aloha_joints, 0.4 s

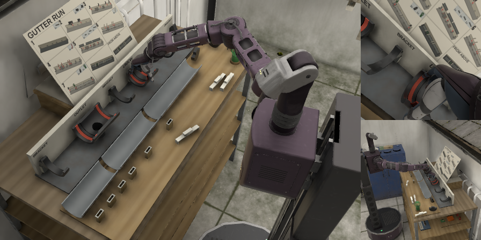R joints 100 59 -118 78 76 -43 41, 588 -376 92, -5 1 -100, 98 -19 -5, 60, tips 13 -11 103, 13 89 104, 5 36 63, -8 34 56, -18 33 50. Torso joints 676. Base. Camera 127 654 1116, 18 -63 -75, -96 -29 2
[1.738, 1.027, -2.061, 1.366, 1.332, -0.752, 0.712, 0.75, 0.013, -0.011, 0.103, 0.013, 0.089, 0.104, 0.005, 0.036, 0.063, -0.008, 0.034, 0.056, -0.018, 0.033, 0.050, 0.676, 0.000, 0.000, 0.000]

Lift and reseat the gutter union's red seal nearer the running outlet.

[1.740, 1.028, -2.059, 1.368, 1.341, -0.760, 0.706, 0.73, 0.013, -0.006, 0.104, 0.013, 0.086, 0.105, 0.005, 0.036, 0.063, -0.008, 0.033, 0.056, -0.018, 0.033, 0.050, 0.676, 0.000, 0.000, 0.001]
